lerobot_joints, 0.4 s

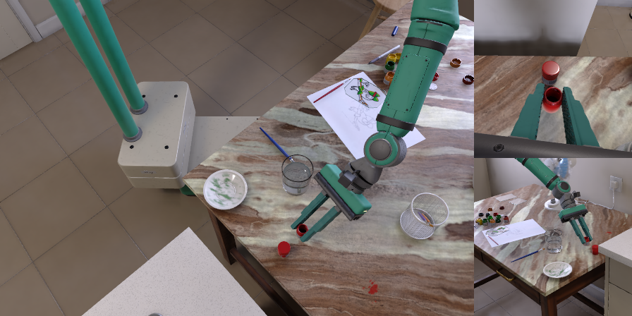R joints 24 92 130 90 14 25 95, 207 -610 50, -60 -42 -68, -57 82 0, 26. Camera 136 -945 944, -9 51 -85, 100 6 -7
{"j1.pos": 23.7, "j2.pos": 92.0, "j3.pos": 129.8, "j4.pos": 90.0, "j5.pos": 14.4, "j6.pos": 24.8, "j7.pos": 95.3, "grip.pos": 21}

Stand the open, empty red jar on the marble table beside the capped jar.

{"j1.pos": 24.0, "j2.pos": 91.7, "j3.pos": 129.8, "j4.pos": 89.4, "j5.pos": 14.4, "j6.pos": 25.3, "j7.pos": 95.2, "grip.pos": 18}
